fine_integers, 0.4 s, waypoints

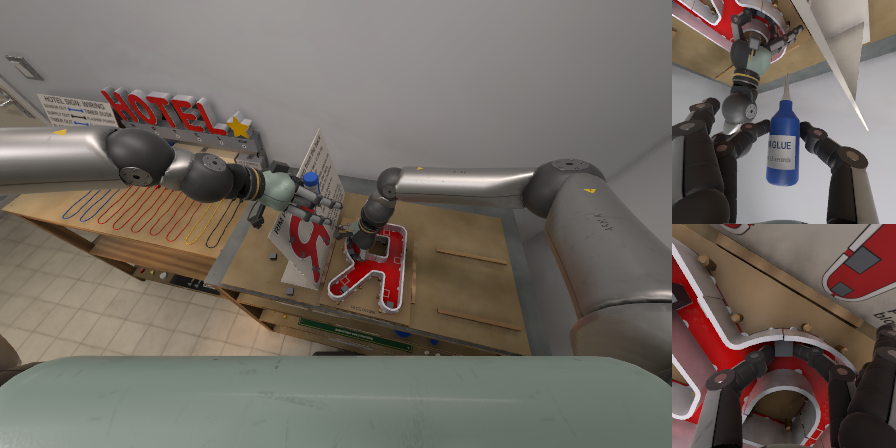R 490 -57 49, -1 22 -98, 94 34 7, 18, tips 0 -19 145, 23 99 132, 0 17 146, -23 98 134. L 495 57 330, 46 -63 -63, 81 59 0, 27, tips 0 24 144, 23 -78 145, 0 -21 146, -23 -78 145. Base. Head 0 55. Camera 127 1 729, 57 0 -82, 0 -100 0
49031,-5717,4870,-17151,-24569,-2676,1798,0,-1905,14477,2303,9929,13189,0,1664,14650,-2303,9759,13352,49515,5655,32950,10466,20499,-4991,2721,0,2416,14449,2303,-7799,14469,0,-2075,14643,-2303,-7760,14490,0,0,0,7,9605

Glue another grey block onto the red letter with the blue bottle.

48934,-5756,4590,-17157,-24485,-2569,1994,0,-2002,14476,2303,9941,13183,0,1770,14654,-2303,9859,13352,49519,5629,32963,10468,20501,-4988,1219,0,1590,14223,2303,-7819,14445,0,-737,14187,-2303,-7762,14486,-2,1,1,10,9605
